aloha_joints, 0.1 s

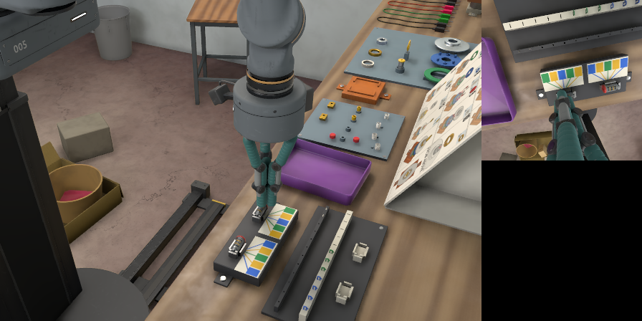R joints 3 -15 51 121 -2 10 -24, 523 56 854, 0 0 -100, 53 -85 0, 2. Torso joints 841. Camera 760 -522 1391, -35 72 -60, 90 43 -1
[0.053, -0.259, 0.883, 2.107, -0.036, 0.179, -0.411, 0.02, 0.841]

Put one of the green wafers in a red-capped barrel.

[0.054, -0.260, 0.874, 2.112, -0.036, 0.183, -0.412, 0.00, 0.841]
